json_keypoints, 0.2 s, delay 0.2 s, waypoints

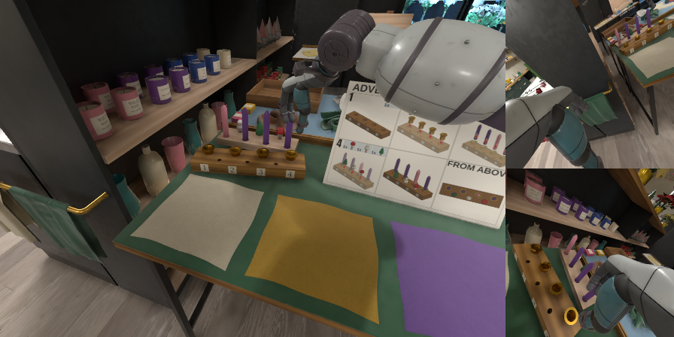R 865 -71 165, 5 -1 -100, 90 44 3, 46, tips 22 26 153, 30 92 154, 6 93 155. L 409 599 154, 0 0 -100, -100 0 0, 119, tips 21 13 152, 30 -130 154, 6 -130 154. Base. Head 4 37. Camera 263 6 446, 80 6 -60, 7 -100 0
{"right": {"points": [859.4, -69.6, 285.2, 835.0, -85.9, 164.1, 894.6, -56.7, 166.4], "thumb": [21.6, 25.6, 153.2], "index": [29.6, 92.1, 154.4], "middle": [5.7, 92.7, 154.6]}, "left": {"points": [408.8, 599.3, 273.9, 339.2, 599.3, 153.9, 478.2, 599.3, 153.8], "thumb": [21.4, 13.5, 151.9], "index": [29.9, -129.6, 153.6], "middle": [5.7, -130.1, 154.5]}, "base": [0.0, 0.0, 0.000], "head": [0.069, 0.647]}

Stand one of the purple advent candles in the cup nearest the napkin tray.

{"right": {"points": [926.1, -68.0, 314.3, 894.4, -78.2, 194.0, 959.5, -57.5, 194.5], "thumb": [21.5, 23.6, 153.4], "index": [29.6, 92.6, 154.7], "middle": [5.7, 92.3, 154.6]}, "left": {"points": [409.0, 599.3, 274.1, 339.5, 599.3, 154.1, 478.5, 599.2, 154.1]}, "base": [0.1, 0.4, 0.000], "head": [0.070, 0.646]}
